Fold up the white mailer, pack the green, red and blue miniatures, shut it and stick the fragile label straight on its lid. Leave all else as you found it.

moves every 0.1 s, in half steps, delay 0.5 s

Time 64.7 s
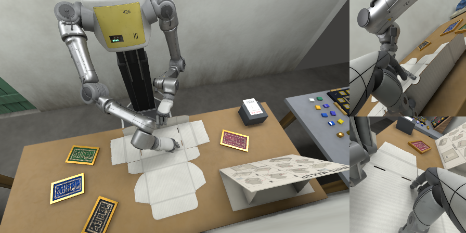C557 R488715342499599516600501503076t508488632i516613634m507547580r490543571e399656388 L478703369489590458523543587029t514483623i517421624m506453580r489456571e503698492

L488482541526514491500t500498501
Ri501492502 L494490560527514490500t500501501
Rt501511503i500493501 L515502562523512492500t499504502i500499500
Ri500494501 L541512553518508496500t499508501i500496500
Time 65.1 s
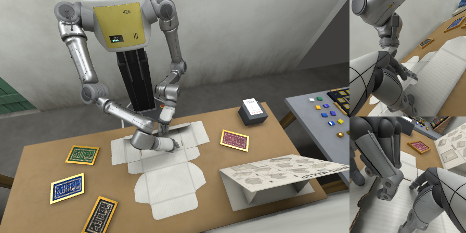C557 R488716342500599516600500502074t509488632i517610635m507547580r490543571e398657388 L481707360489590458523543587021t516474621i517421624m506453580r489456571e505697485

L559514542511504498500t499509501
L564512534508502499500
L569510527506498499500t500502500i500501500
Rt502511503i500493502 L572506519500492500500t499504502i499498502
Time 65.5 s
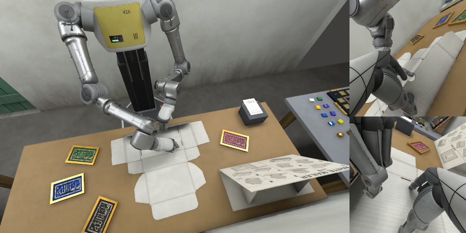C557 R488716342500599517600499502073t509489633i517609636m507547580r490543571e398657388 L479705368492596473532528590018t516471621i517421624m506453580r489456571e512695483

Ri499492502 L574502516498490499500
Ri499491502 L573500515500490500500t499506504i500494505
Rt501512503 L555500512500492500500e515490520
L527500507t499503502
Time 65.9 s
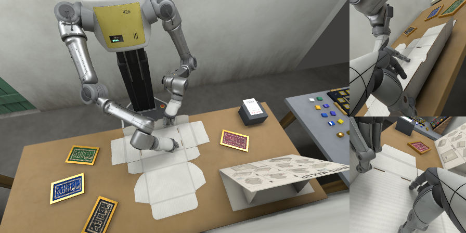C557 R488715342500599516600499503073t509489633i517609635m507547580r490543571e398657388 L491708378493598482536519591029t515480623i517417624m506453580r489456571e524691489

hold
hold
Rt502513504
Ri500491502 Lt500500501
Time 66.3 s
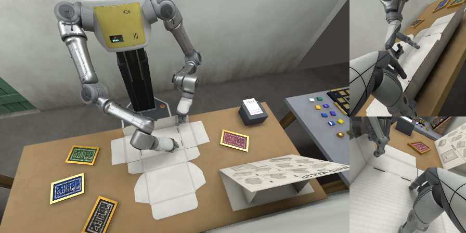C557 R488715342500599516600499503073t509489633i517609635m507547580r490543571e398657388 L507709381494598482530519594034t514484625i516414626m506453580r489456571e531688496

L498500499
Rt502514504
L497500498
Ri499491502
